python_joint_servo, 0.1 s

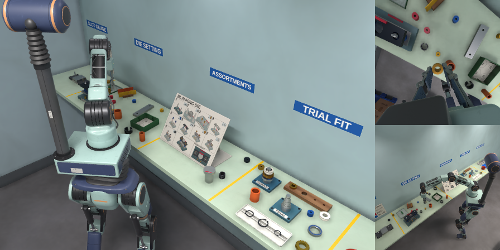R joints -13 55 6 54 -5 70 13, 664 178 187, 0 1 -100, 9 -100 -1, 32. Torso joints 420. Base. Camera -1150 -502 1089, 84 9 -53, 10 -99 0
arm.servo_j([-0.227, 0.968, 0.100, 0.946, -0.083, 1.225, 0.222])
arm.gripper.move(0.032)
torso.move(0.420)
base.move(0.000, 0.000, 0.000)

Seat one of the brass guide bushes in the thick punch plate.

arm.servo_j([-0.226, 0.968, 0.101, 0.946, -0.083, 1.226, 0.221])
arm.gripper.move(0.000)
base.move(0.026, 0.031, 0.002)
